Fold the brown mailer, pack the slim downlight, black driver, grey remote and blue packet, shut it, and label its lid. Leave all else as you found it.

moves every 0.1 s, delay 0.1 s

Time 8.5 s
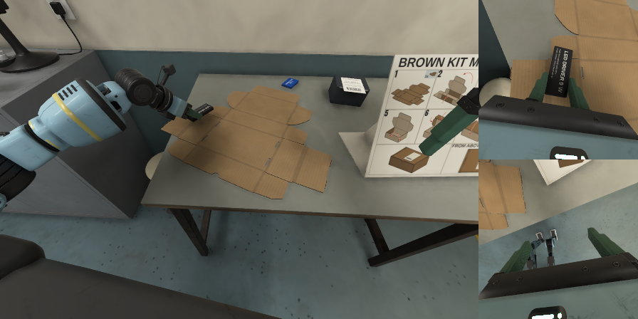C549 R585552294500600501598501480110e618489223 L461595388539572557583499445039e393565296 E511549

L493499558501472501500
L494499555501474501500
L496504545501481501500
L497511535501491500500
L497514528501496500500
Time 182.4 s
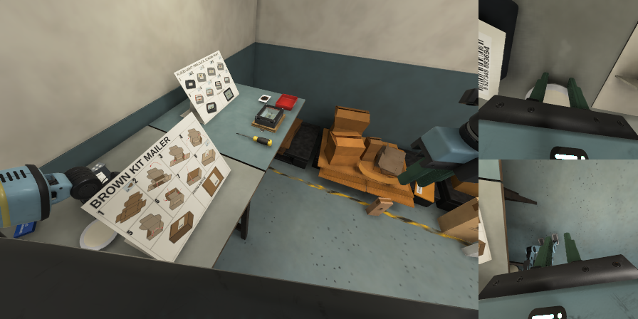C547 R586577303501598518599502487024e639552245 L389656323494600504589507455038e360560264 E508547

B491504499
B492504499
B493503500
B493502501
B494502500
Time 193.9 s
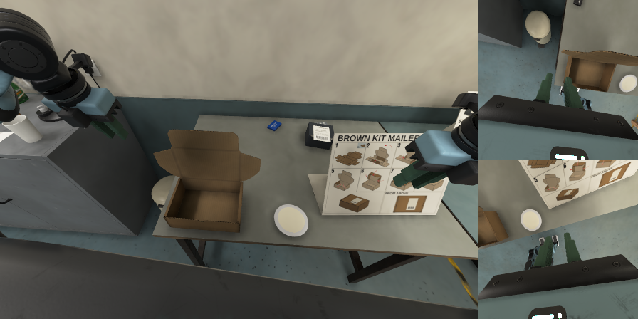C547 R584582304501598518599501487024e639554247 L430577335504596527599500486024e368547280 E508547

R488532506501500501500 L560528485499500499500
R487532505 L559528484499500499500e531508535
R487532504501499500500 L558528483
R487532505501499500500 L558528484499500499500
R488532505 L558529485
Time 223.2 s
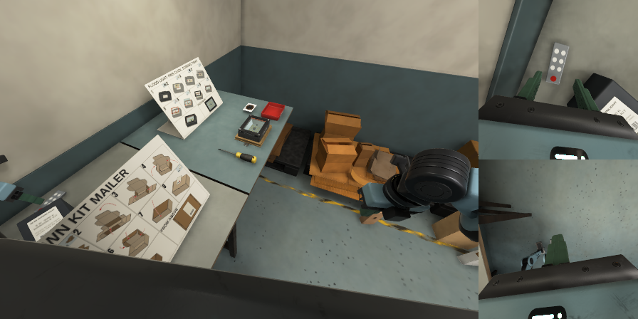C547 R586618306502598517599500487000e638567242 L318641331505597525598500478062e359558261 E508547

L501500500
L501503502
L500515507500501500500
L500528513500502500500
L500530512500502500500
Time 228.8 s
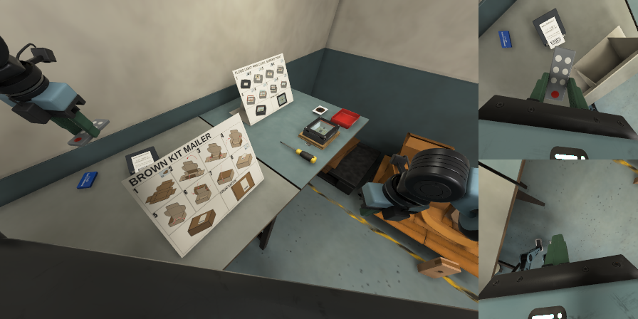C547 R586618306502599517599500487000e637567245 L407571335503597526599500487037e358545259 E508547

B469501582
B469501583
B469501582
B469501580
B470501578
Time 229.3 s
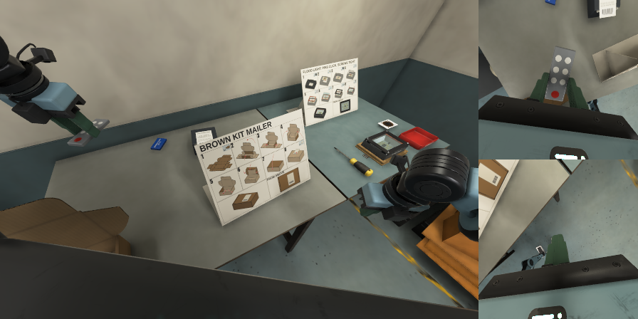C547 R586618306502599517599500486000e637567245 L407571336503597526599500487037e358545260 E508547

B472501574
B474501570
B476501564
B478501558
B480501552
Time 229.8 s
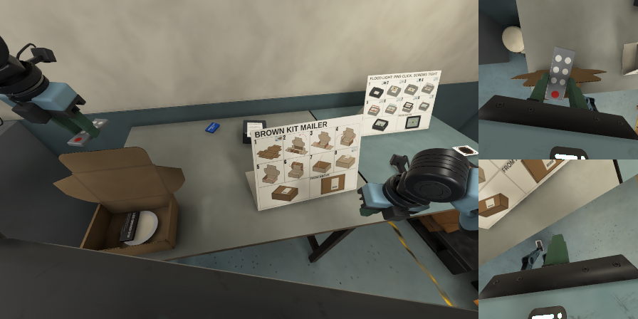C547 R586618306502599517599500486000e638567244 L407571336504597526599500487037e359545262 E508547

B483501545
B486501537
B490501528
B493500519
B496500511
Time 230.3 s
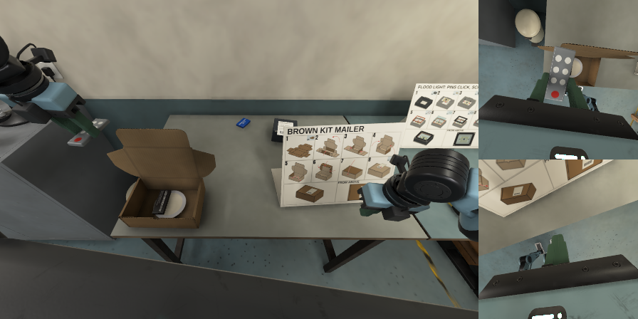C547 R586618307502598517599500486000e638567243 L407571336504597526599500487037e359545265 E508547

hold
hold
hold
L500500500
hold
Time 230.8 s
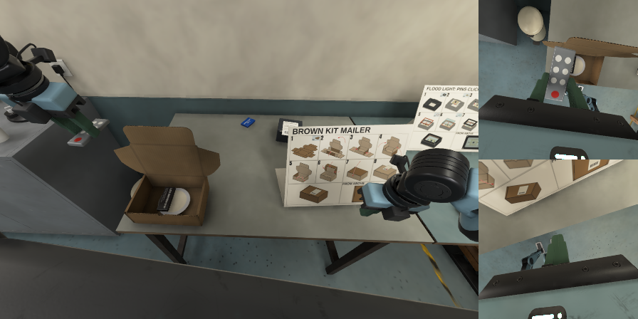C547 R586618306502598517599500487000e638567242 L407571335503597526599500487037e360545265 E508547

hold
hold
hold
L513520499500499500500
L527540498500498500500
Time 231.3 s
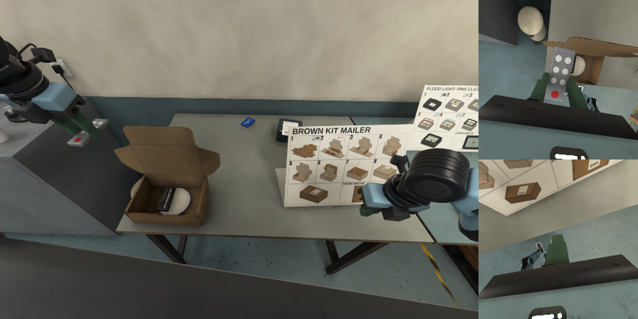C547 R586618307502598517599500487000e638567242 L409574336503597526599500487037e360545266 E508547

L533549498500498500500
L532547498500498500500
L532547498500498500500
L532547498500498499500
L532548497500498499500e512513520
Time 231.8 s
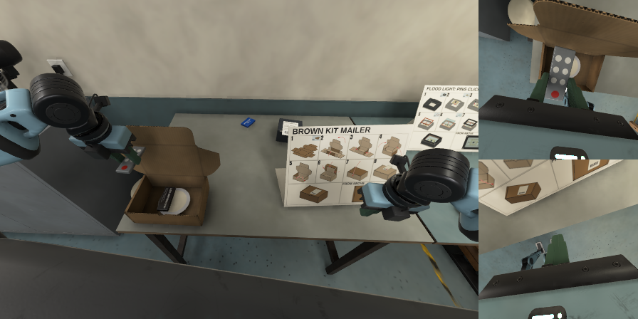C547 R586618306502598517599500486000e638567242 L426599335502597525600500491037e364552274 E508547

L532548497500498500500
L532547498501498500500
L530548499501498500500
L524551500
L517553502
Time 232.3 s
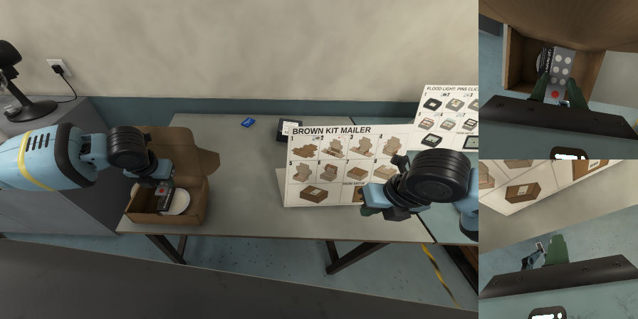C547 R586618306502598517599500486000e638567242 L442626334501597526600500495037e373563286 E508547

L509555504e514522508
L503553506e512520505
L500537504
L499521501
L499511500
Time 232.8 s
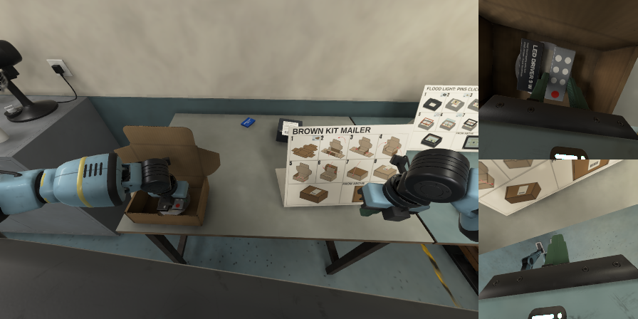C547 R586618306502599517599500486000e638567242 L445648336501597526600500495037e379572288 E508547

L499510500
L499507500
hold
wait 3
L500499501
hold
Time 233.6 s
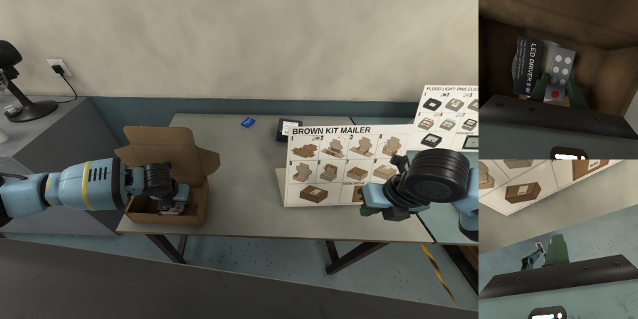C547 R586618306502598517599500487000e638567242 L445651336501597526600500495037e379574288 E508547

hold
hold
L500500500500500500513
hold
hold
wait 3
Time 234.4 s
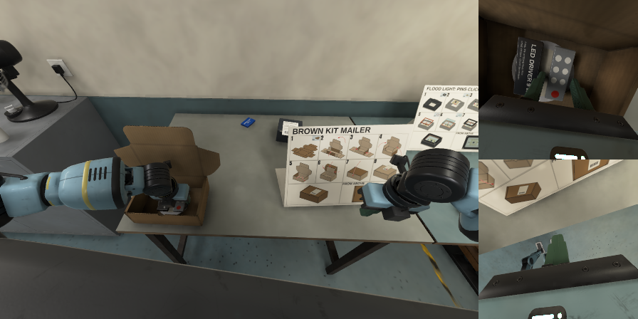C547 R586618306502598517599500487000e638567242 L445651336501597526600500495050e379574288 E508547

L500485498
L500458494500501500500
L496438493e485471494
L491433493499502500500e483468491
L484435496499502500524e482470487
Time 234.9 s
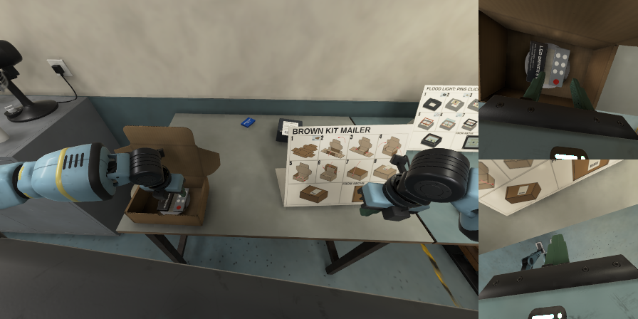C547 R586618307502598517599500486000e638567242 L443629334502596526600500493050e374564286 E508547

L476438500499502500500e480472482
L469439502500502500500
L467440503500502500500
L466441504499502500500
L466441504499502500500
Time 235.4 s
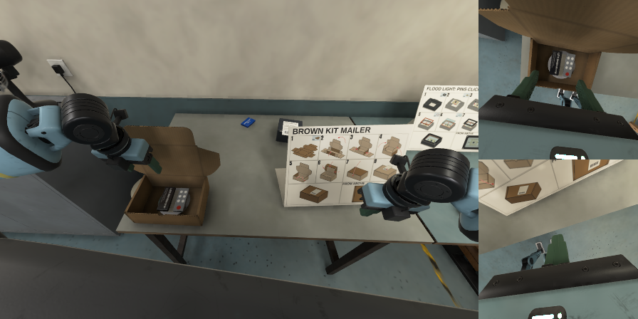C547 R586618306502598517599500487000e638567242 L427596334503597526599500489074e364551274 E508547

L466441504500502500500
L466441504500502500500
L474455503
L487479501
L497496501
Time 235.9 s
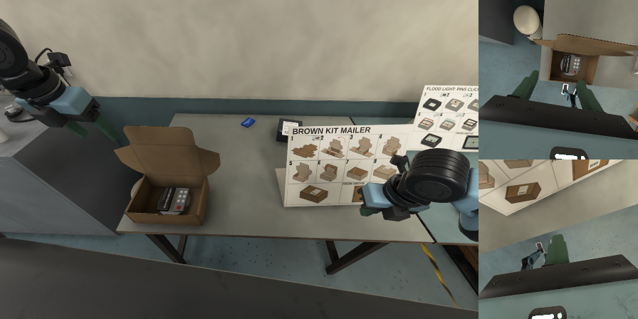C547 R586618306502598517599500486000e638567242 L413571335504597526599499486074e361545269 E508547

L500500501500500501500
hold
hold
B501500498
B503500491
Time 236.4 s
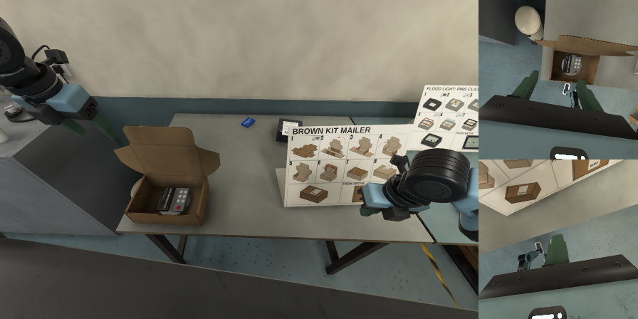C547 R586618306502598517599500487000e638567242 L413571335504597526599500486074e361545269 E508547

B507500480
B511500469
B515500460
B518499451
B521499443
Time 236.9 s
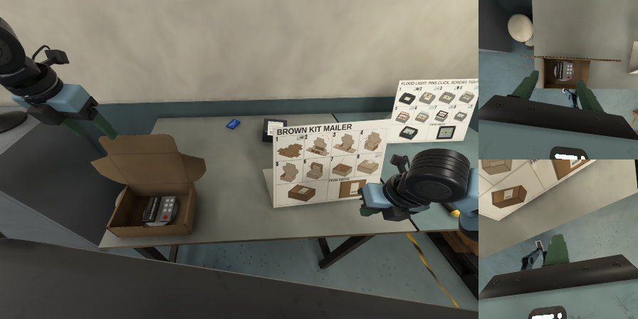C547 R586618306502598517599500486000e639567242 L413571335504597526599500486074e361545269 E508547

B524499436
B526499430
B527498425
B528498422
B529498420
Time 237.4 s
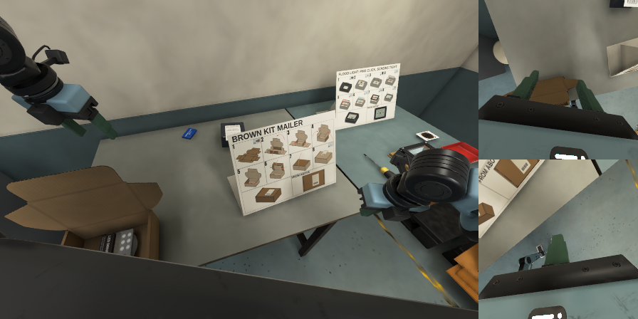C547 R586618306502598517599500486000e639567242 L413571335504597525599500486074e361545269 E508547

B529498419
B529498420
B528499422
B527499426
B525499431
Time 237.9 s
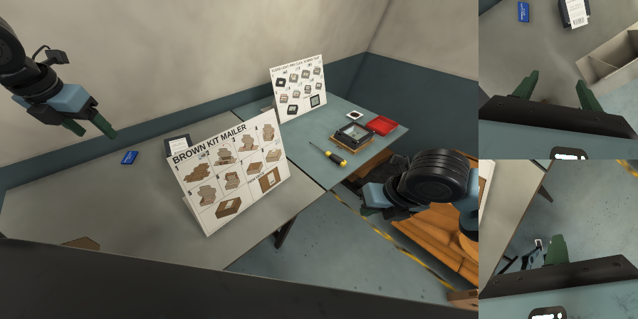C547 R586618306502598517599500487000e638567242 L413571335503597525599500486074e361545269 E508547

B523499437
B520499444
B517499453
B514499462
B510500472
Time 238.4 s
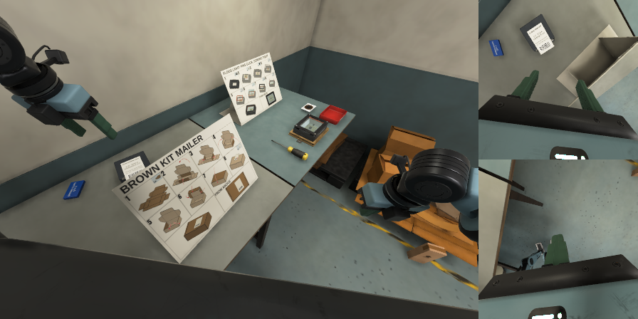C547 R586618306502598517599500487000e638567242 L413571335503597525599500486074e361545269 E508547

B506500482
B503500492
hold
hold
hold
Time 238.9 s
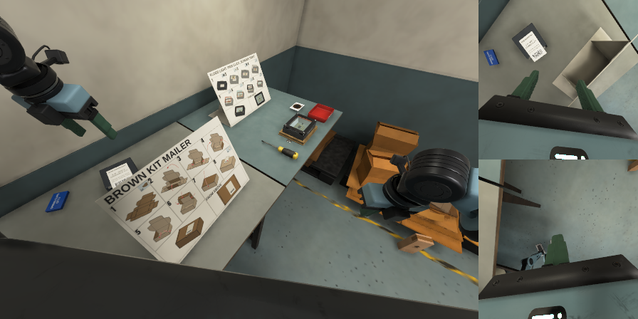C547 R586618306502598517599500487000e638567242 L413571335503597526599500486074e361545269 E508547

hold
L477509502500497500500
L453517503500495500500
L442521503500494500500
L442521503501494500500
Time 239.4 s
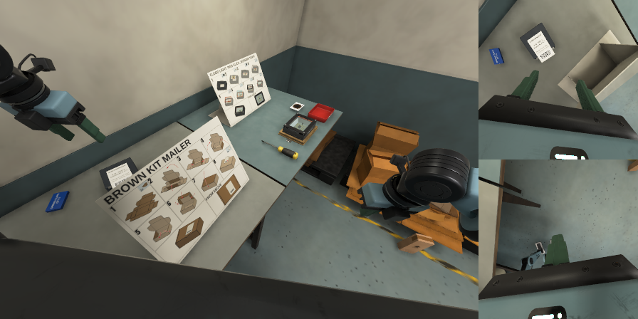C547 R586618306502598517599500487000e638567242 L397577336502597526600500492074e357547260 E508547

L444522504501493500500
L444522503500493500500
L445524502500494500500
L446527501501494501500
L449532498501493501500
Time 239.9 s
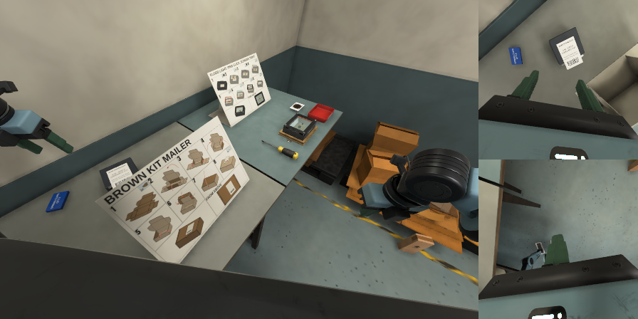C547 R586618306502598517599500487000e638567242 L367590338499596526600500504074e354547248 E508547

L452536496501493500500
L455538495500494500500
L457540494500494501500
L458542493501493501500
L459543492501493500500
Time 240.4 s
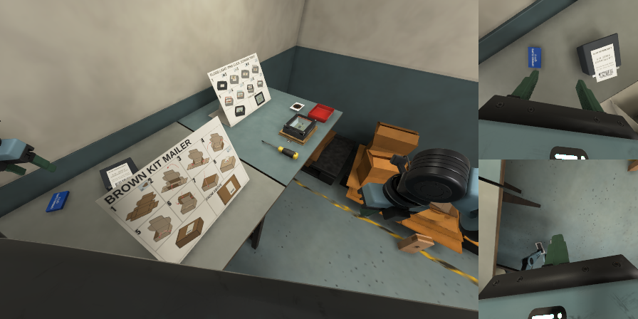C547 R586618306502598517599500487000e638567242 L343611335496596526599500516074e354547245 E508547

L461544493501494500500
L466547494500494500500
L479553496500494501500
L492554498500494501500
L499535500501496500500
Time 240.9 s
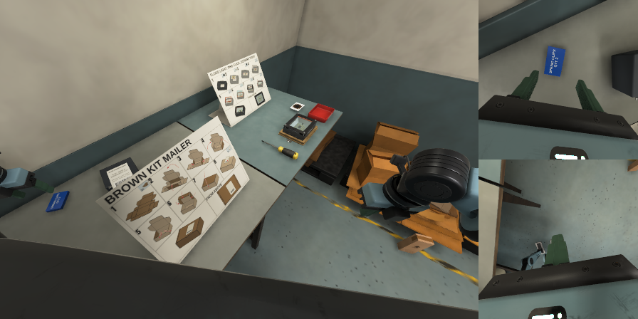C547 R586618306502598517599500487000e638567242 L328637332492596526596500527074e355553252 E508547

hold
hold
L501500500
L499504502
L494521509499501500500
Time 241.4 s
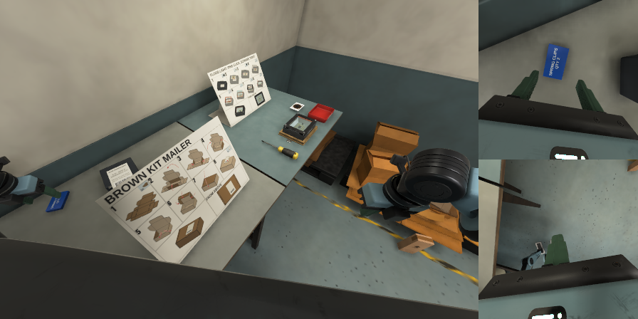C547 R586618306502598517599500487000e638567242 L328641333492596527596500529074e355554253 E508547

L489536515
L491532512500501500500
L496519505
L499510500
L500509500500500501464
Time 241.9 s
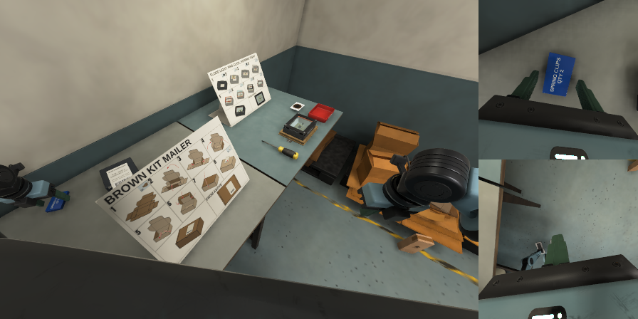C547 R586618306502598517599500487000e638567242 L325654337493596526596499527074e360563263 E508547

L500506500
hold
hold
hold
hold
L500499500
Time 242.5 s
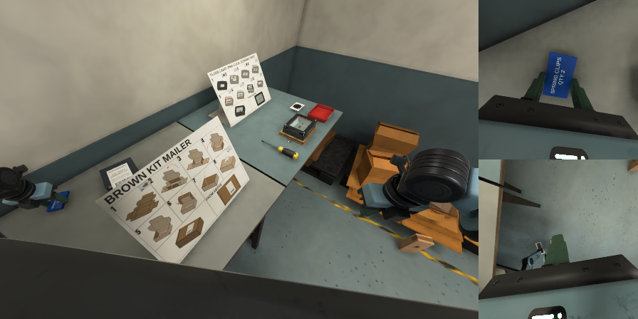C547 R586618306502598517599500487000e638567242 L325656337492596526596500527048e360564264 E508547

L500494500
L501486499
L507466495
L514448491
L522440492500502499500
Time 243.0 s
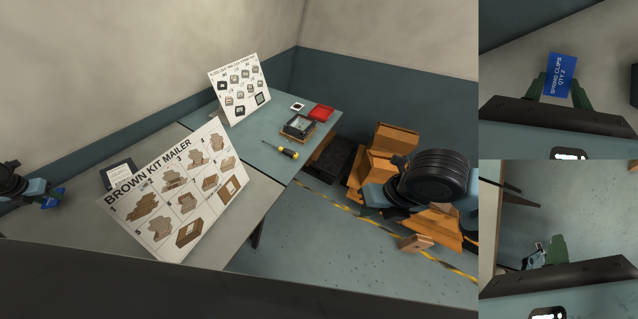C547 R586618306502598517599500487000e638567242 L328642335492596527596501527048e356555255 E508547

R499498500 L529443497500503499500
R494484506503500500500 L536448505500504499500
R489469511506500499500 L543453512500506499500
R487462513507500499500 L546455515499507500500
R487461513507500499500 L546456516499507500500
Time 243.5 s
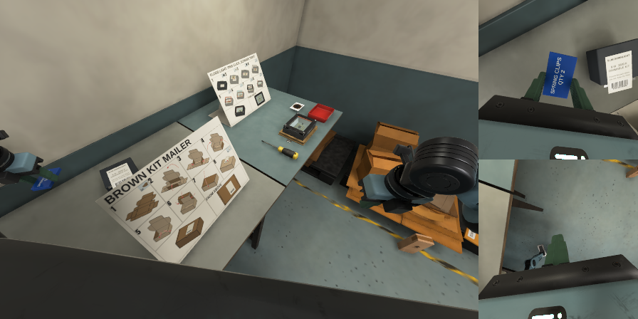C547 R582607310503597524599500487000e637565246 L348614338495596527598500519048e354548247 E508547

R487461513507500499500 L547457516500507500500
R487461513507500499500 L548458516500506499500
R487461513507500499500 L550460514500506499500
R487461513507500499500 L553463512500507500500
R487461513507500499500e489484522 L556469509500507500500
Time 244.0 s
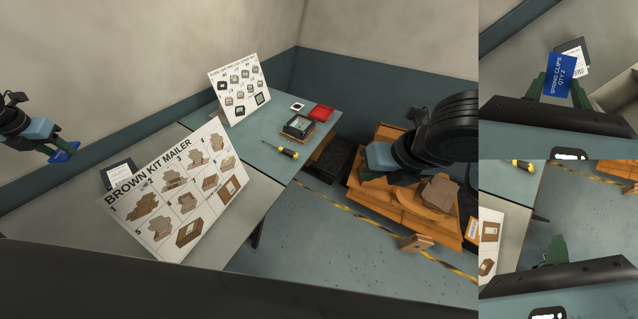C547 R575586317505593536599500487000e633561257 L374592345498596528600500507048e356549256 E508547

R488463512506500499500e491479519 L559473507500506500500e509499528
R492477507504500499500e495482511 L560476506500506500500
Re499489502 L561476505500507500500
R500500500 L562478504499507499500
L562477504500507499500
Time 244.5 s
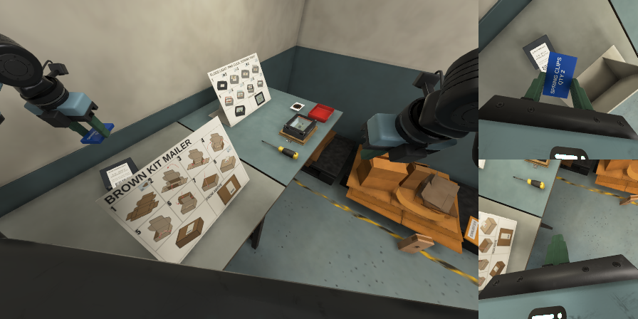C547 R571575320506591542599500487000e630553262 L406579348501596528600500495048e363548273 E508547

L561478504500507500500
L557478504500506500500
L536487502
L513496501
hold
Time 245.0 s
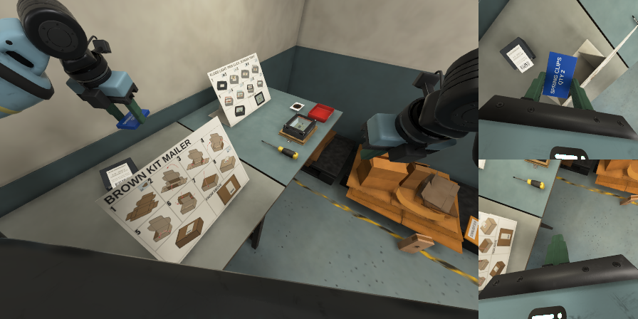C547 R571576320506591542599500487000e630554262 L429570350503596527599500487048e373547288 E508547

L498500500
hold
hold
hold
R501500500
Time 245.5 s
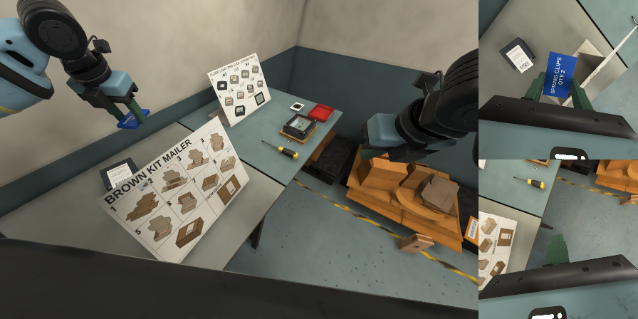C547 R571575320506591542599500487000e630554262 L429570350504596527599500487048e373547288 E508547

hold
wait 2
B498501502
B494503509
B487506519
B479509529
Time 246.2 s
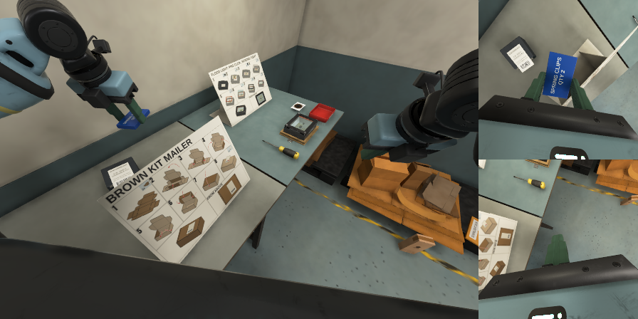C547 R571576320506591542599500487000e629554262 L429570350504596527599500487048e371547285 E508547

B472513538
B466515547
B460517555
B455519562
B451521568
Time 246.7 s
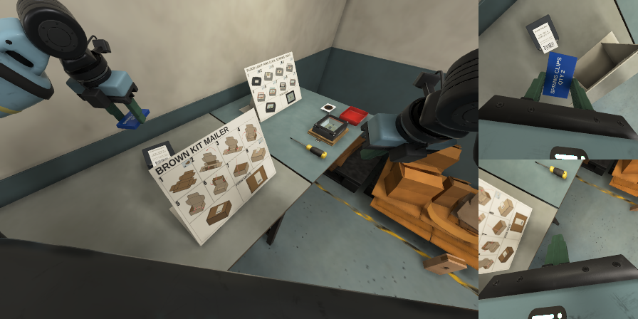C547 R571576320506591542599500487000e628554263 L429571350504596527599500487048e370547281 E508547

B447522573
B444523577
B442523580
R501500499 B441524581
B441524581
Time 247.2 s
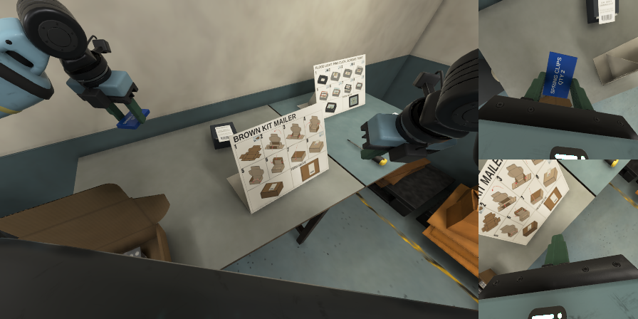C547 R572575320506591542599500487000e628554263 L429570350504596527599500487048e369547280 E508547

B441523580
B443523578
B446522574
B450521570
B454519564
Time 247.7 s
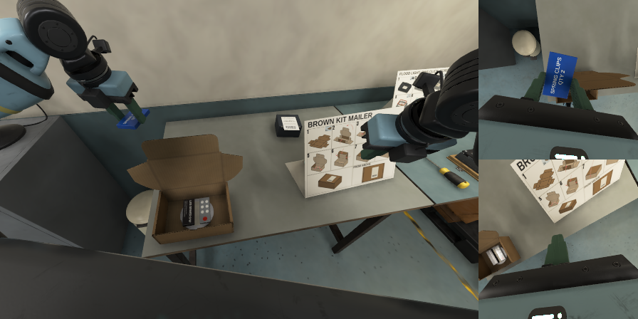C547 R572575321506591542599500487000e628554263 L429570350504596528599500487048e370547282 E508547

B459518557
B464516549
B470513541
B477510532
B485507522
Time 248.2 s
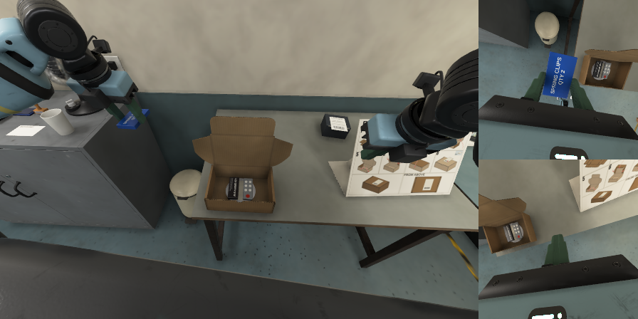C547 R572575321506591542599499487000e630554263 L429570350504596528599499487048e372547286 E508547

B492504512
hold
hold
hold
hold
